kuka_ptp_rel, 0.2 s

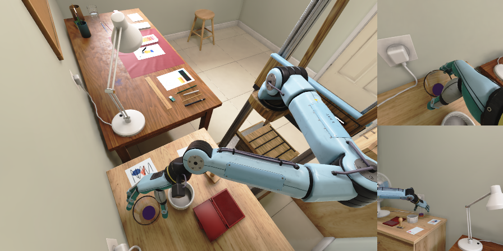R joints -65 82 -88 111 122 51 -7, 906 86 929, 39 43 -82, 74 -68 0, 94, tips 15 -8 124, 21 101 125, 4 102 125, -12 102 122, -28 102 104. Torso joints 599. Camera 875 204 1500, -33 -47 -82, -87 50 7

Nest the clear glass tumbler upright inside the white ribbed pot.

PTP_REL {A1 0.05, A2 0.04, A3 0.06, A4 0.03, A5 0.12, A6 0.01, A7 -0.11}
GRIP(84.3)
SET_thumb({thumb_x 0.2, thumb_y 5.2, thumb_z 0.0})
SET_index({index_x -0.1, index_y -5.7, index_z 0.0})
SET_middle({middle_x 0.1, middle_y -4.3, middle_z -0.1})
SET_ring({ring_x 0.1, ring_y -4.7, ring_z 0.0})
SET_little({little_x 0.0, little_y -2.5, little_z 1.5})
